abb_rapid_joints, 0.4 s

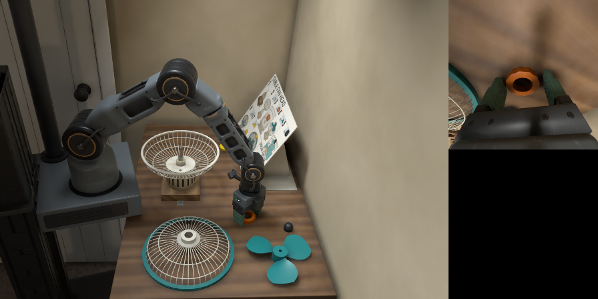R joints 21 49 98 -1 34 -134, 504 -168 19, 0 0 -100, 91 41 0, 68. Torso joints 543. Base. Camera 96 -1012 901, 29 77 -56, 95 -32 5
MoveAbsJ [20.6,48.5,97.8,-0.6,33.7,-134.3], vmax, fine, tool0;
g_MoveTo 67.9;
Set_torso [542.7];
Set_base [0.0,0.0,0.0];

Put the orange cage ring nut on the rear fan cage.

MoveAbsJ [20.7,48.6,97.5,-0.1,34.2,-134.8], vmax, fine, tool0;
g_MoveTo 46.9;
